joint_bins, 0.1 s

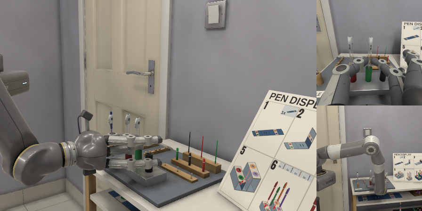R joints 71 72 25 107 58 80 -107, 592 -176 870, 82 57 1, 57 -82 0, 5, tips 0 -15 176, 30 100 173, 0 14 178, -30 100 173. Torso joints 751. Base. Camera 648 -931 1118, 1 98 -19, 100 0 3

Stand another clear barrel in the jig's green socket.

128 128 128 128 128 128 128 8 128 126 129 128 128 128 128 130 129 128 128 128 128 128 128 128
